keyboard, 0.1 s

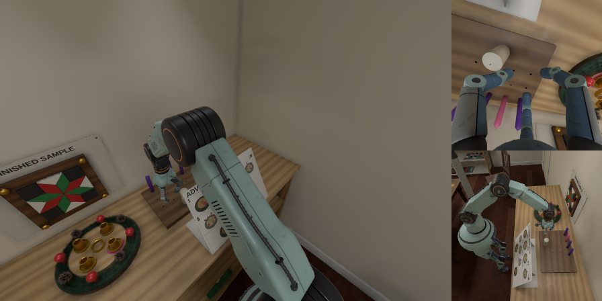R -262 632 515, -2 100 1, -87 -2 -50, 52, tips 0 -34 146, 30 17 147, -29 17 147. Base. Camera 782, 0 60 80, 100 0 0

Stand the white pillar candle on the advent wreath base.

> d13 r1 w12 x1
